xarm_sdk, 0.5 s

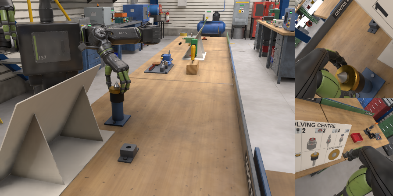R 456 -151 374, 0 0 -100, 100 0 0, 96, tips 15 -12 123, 24 105 124, 6 106 125, -10 40 66, -21 39 60. L 462 197 144, 1 0 -100, -88 -48 -1, 56, tips 15 -11 124, 23 -82 125, 6 -82 125, -10 -40 61, -21 -40 55. Base. Camera 1458 -117 466, -86 39 -33, 41 91 -1
right.set_servo_cartesian([456.3, -151.3, 373.7, -179.9, -0.1, 90.0])
right.set_gripper_position(850)
right.move_thumb(15.1, -12.3, 123.0)
right.move_index(23.9, 105.4, 124.4)
right.move_middle(6.1, 106.3, 125.3)
right.move_ring(-10.0, 40.0, 66.0)
right.move_little(-21.0, 38.8, 60.0)
left.set_servo_cartesian([461.9, 196.7, 144.1, -179.6, -0.2, -61.2])
left.set_gripper_position(498)
left.move_thumb(14.9, -11.0, 124.5)
left.move_index(23.4, -81.9, 125.3)
left.move_middle(6.0, -82.5, 125.1)
left.move_ring(-9.5, -40.0, 60.6)
left.move_little(-21.2, -40.0, 54.6)
base.move(0.0, 0.0, 0.0)

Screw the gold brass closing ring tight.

right.set_servo_cartesian([455.6, -150.2, 374.0, -179.8, 0.0, 90.0])
right.move_thumb(14.9, -12.0, 123.1)
right.move_index(23.6, 105.5, 124.3)
right.move_middle(5.5, 106.3, 125.3)
right.move_ring(-10.2, 40.1, 65.7)
right.move_little(-20.7, 38.8, 59.9)
left.set_servo_cartesian([461.3, 198.1, 144.0, -179.8, 0.0, -115.9])
left.set_gripper_position(366)
left.move_thumb(16.4, -35.7, 120.5)
left.move_index(22.4, -69.5, 124.4)
left.move_middle(5.9, -69.9, 123.0)
left.move_ring(-10.0, -41.4, 57.0)
left.move_little(-21.3, -41.1, 52.0)
